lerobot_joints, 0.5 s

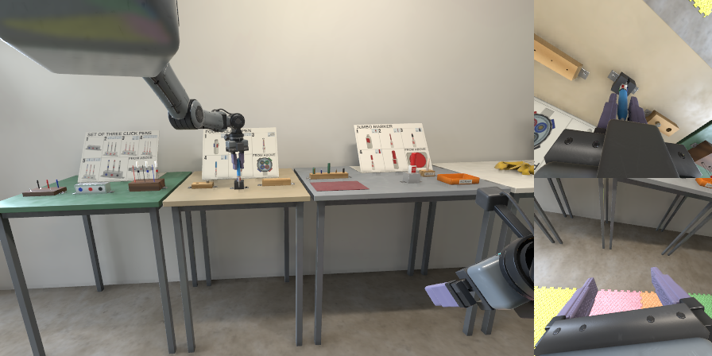R joints 66 70 -120 97 3 16 -147, 444 -306 82, 42 64 -65, 91 -29 30, 94. L joints 31 32 41 47 -53 -89 -88, 463 656 106, 1 0 -100, -100 2 -1, 23. Torso joints 529. Base. Camera 12 -477 340, 46 86 -24, 88 -47 -2
{"right_j1.pos": 65.7, "right_j2.pos": 70.2, "right_j3.pos": -119.9, "right_j4.pos": 96.6, "right_j5.pos": 3.0, "right_j6.pos": 15.7, "right_j7.pos": -146.5, "right_grip.pos": 100, "left_j1.pos": 30.9, "left_j2.pos": 31.8, "left_j3.pos": 41.4, "left_j4.pos": 46.7, "left_j5.pos": -53.4, "left_j6.pos": -89.4, "left_j7.pos": -88.0, "left_grip.pos": 25, "t1.pos": 529.1, "forward.pos": 0.0, "left.pos": 0.0, "turn_left.pos": 0.0}

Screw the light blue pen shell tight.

{"right_j1.pos": 65.8, "right_j2.pos": 70.2, "right_j3.pos": -119.9, "right_j4.pos": 96.6, "right_j5.pos": 3.0, "right_j6.pos": 15.7, "right_j7.pos": -146.5, "right_grip.pos": 100, "left_j1.pos": 28.1, "left_j2.pos": 26.2, "left_j3.pos": 41.6, "left_j4.pos": 55.9, "left_j5.pos": -26.1, "left_j6.pos": -93.7, "left_j7.pos": -51.3, "left_grip.pos": 25, "t1.pos": 528.9, "forward.pos": 0.0, "left.pos": 0.1, "turn_left.pos": 0.0}
